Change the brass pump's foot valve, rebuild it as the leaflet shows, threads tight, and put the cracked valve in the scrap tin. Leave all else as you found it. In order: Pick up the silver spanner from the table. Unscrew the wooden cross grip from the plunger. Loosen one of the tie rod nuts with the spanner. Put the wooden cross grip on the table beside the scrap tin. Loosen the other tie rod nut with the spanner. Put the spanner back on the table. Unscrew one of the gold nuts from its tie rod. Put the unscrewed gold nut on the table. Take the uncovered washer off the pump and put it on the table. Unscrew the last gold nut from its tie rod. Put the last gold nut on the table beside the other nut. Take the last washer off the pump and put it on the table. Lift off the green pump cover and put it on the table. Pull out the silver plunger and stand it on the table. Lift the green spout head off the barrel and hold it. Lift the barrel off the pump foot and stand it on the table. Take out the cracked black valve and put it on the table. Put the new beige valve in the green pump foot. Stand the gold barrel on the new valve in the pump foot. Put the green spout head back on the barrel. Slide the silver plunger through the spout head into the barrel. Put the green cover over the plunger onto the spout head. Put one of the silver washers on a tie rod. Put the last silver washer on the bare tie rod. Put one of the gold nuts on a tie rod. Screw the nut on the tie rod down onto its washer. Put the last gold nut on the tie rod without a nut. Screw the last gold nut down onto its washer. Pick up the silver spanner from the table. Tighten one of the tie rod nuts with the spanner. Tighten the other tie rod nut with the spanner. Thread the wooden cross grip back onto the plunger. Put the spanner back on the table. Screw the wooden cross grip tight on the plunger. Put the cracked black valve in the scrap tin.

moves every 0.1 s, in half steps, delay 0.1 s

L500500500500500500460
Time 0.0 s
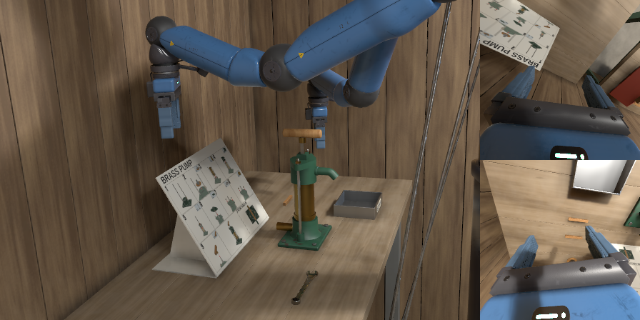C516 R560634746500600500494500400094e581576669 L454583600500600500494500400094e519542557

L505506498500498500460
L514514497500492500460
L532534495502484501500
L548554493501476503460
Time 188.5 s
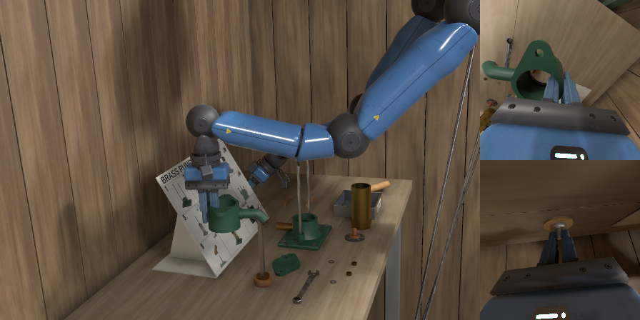C516 R490675746431571514480500402012e590596699 L475630573500600500401500512011e554583569

R502450500e504462500 L504446502e498458500
R504444500e508464497 L504440502e496456500
R502450500e504462498 L504446500e498458500
R502460500e500458502 L502454500e498458500
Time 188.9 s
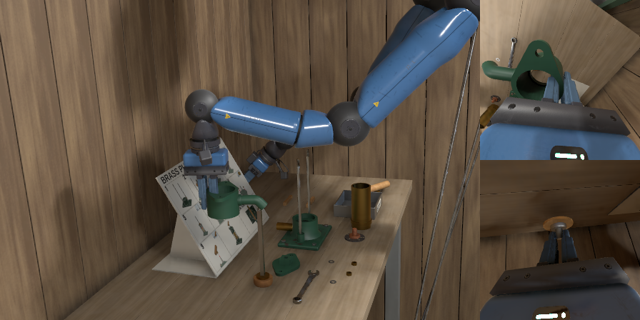C516 R489665746431571514480500402012e591588699 L475620573500600500401500512011e554575569

R502470500e493454505 L502466500e500460500
Re493468507 Le500472500
hold
hold
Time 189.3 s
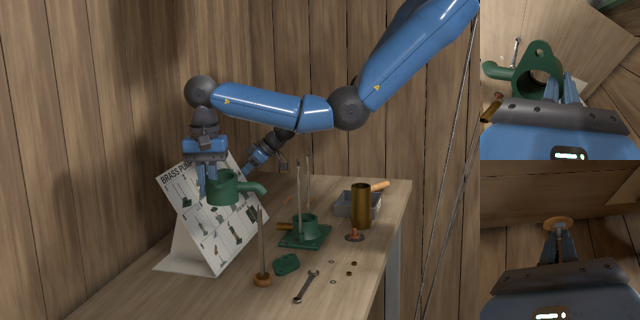C516 R489659746431571514480500402012e590580699 L475614573500600500401500512011e554568569

hold
hold
R502496500 B499500499
B491501491
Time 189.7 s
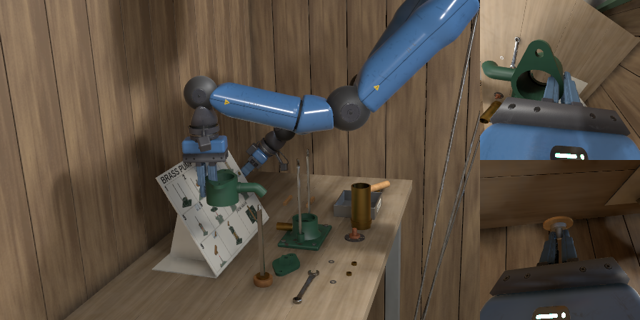C516 R489659746431571514480500402012e590580699 L475614573500600500401500512011e554568569

B477503476
B462506461
B452508450
B447509445
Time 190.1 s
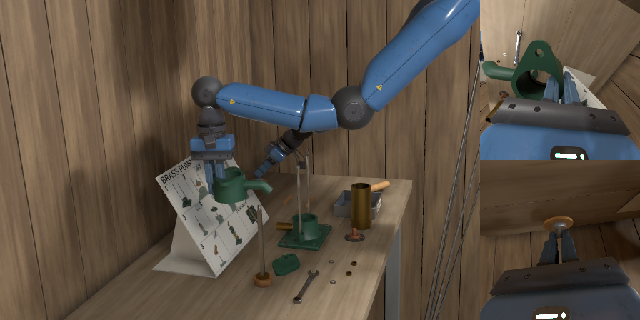C516 R511660756433571520472500404012e604580700 L481616585501600500402501521011e560568573

B448509446
B455508453
B468506465
B484503481
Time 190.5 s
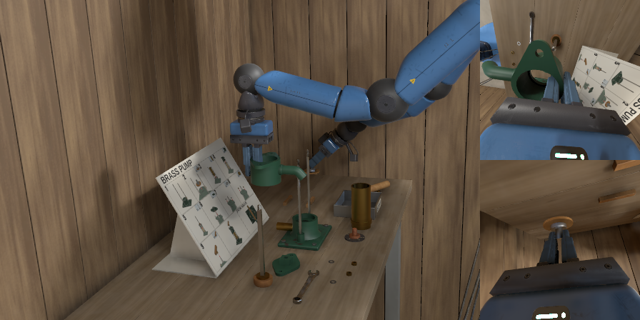C516 R558658767435570530458500409012e640580698 L503613603499600500406499535011e576568580

L486504501
hold
hold
hold
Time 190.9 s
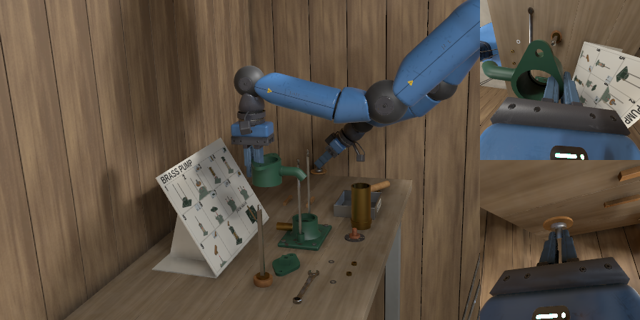C516 R560659768437571532456500410012e646580697 L501615605500600500407500537011e578568581

R510492498
hold
hold
hold
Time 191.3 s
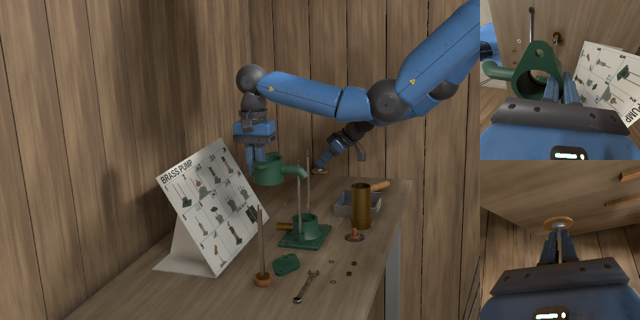C516 R562658768436570532456500410012e646580698 L503614605500600500407500537011e578568581

hold
R500500500
R504496488
R505492470
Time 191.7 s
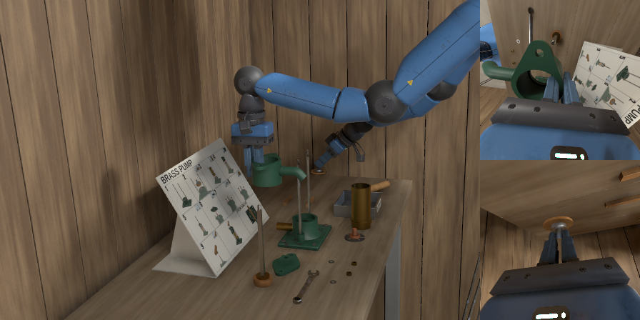C516 R561659768437571532456500410012e646580697 L502614605500600500407500537011e578568581

R505488442501498502500
R502486419501496502500
R500486403500496500500
R500486397500496500500
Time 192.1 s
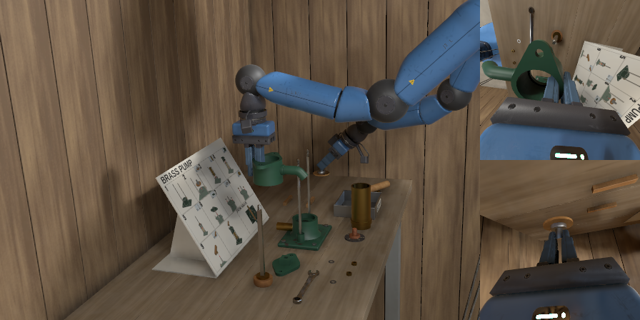C516 R561657754436570531457500410012e653586687 L503614605500600500407500537011e578568581

R500486397
R502486396501496502500
R502484396
R503484395500496500500
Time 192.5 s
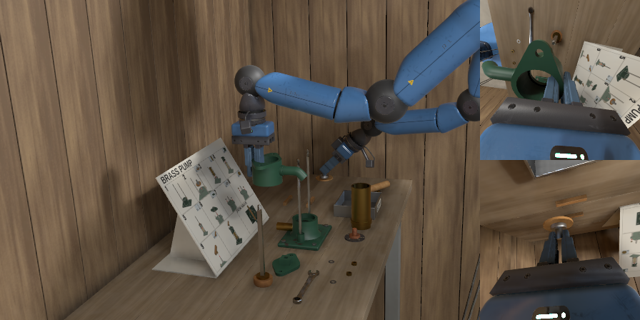C516 R561654731436571530459501409012e663592673 L502614605500600500407500537011e578568581

R501486394500494500500
R499486395
R499486395500496500500
R499488395501496502500
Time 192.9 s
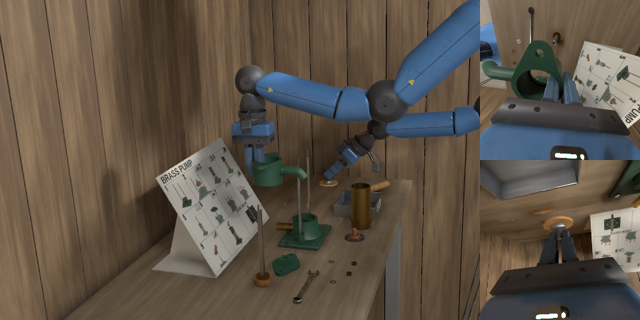C516 R561651708435571528462501408012e672594665 L503614605500600500407500537011e578568581

R497492396499496503500
R493494395500496504500
R486498396501498508500
R481502398502500510500
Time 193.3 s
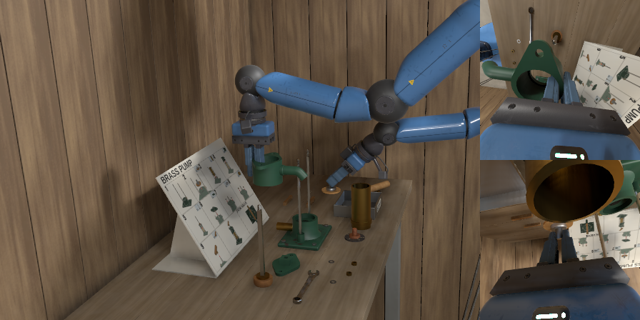C516 R560649685433569527464501407012e677594662 L503614605500600500407500537011e578568581

R477506399502500510500
R473508401502500510500
R472508412502500510500
R469508426501500508500
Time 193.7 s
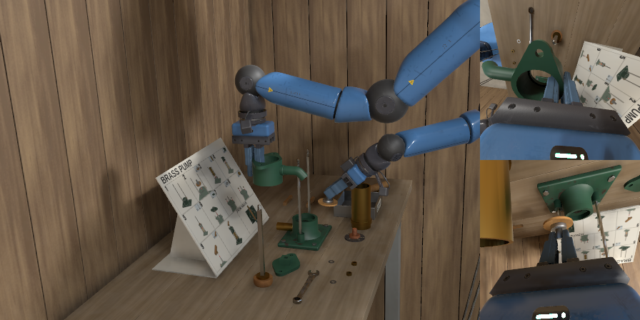C516 R554651663428563529463501407012e674594661 L503614605500600500407500537011e578568581

R468506457
R465504484501500502500
R457506506
R450506520
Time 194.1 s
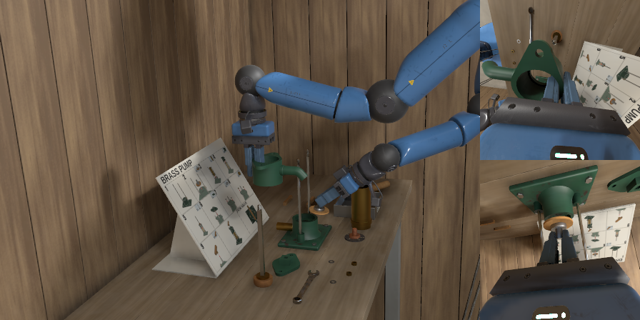C516 R546653655426560530463500407012e664593658 L503614605500600500407500537011e578568581

R451504522
R459504516
R476508510
R493512503
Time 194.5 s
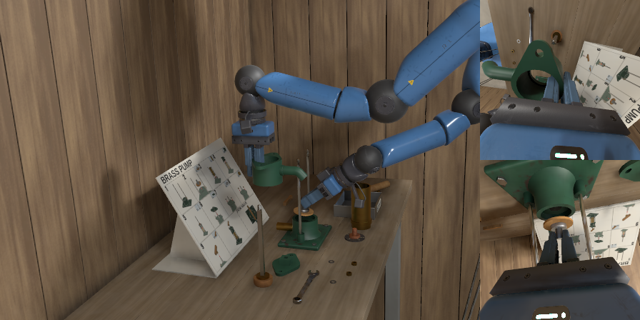C516 R536655660426560530463500407012e653590657 L502614605500600500407500537011e578568581

hold
R503500501
R503498501
hold
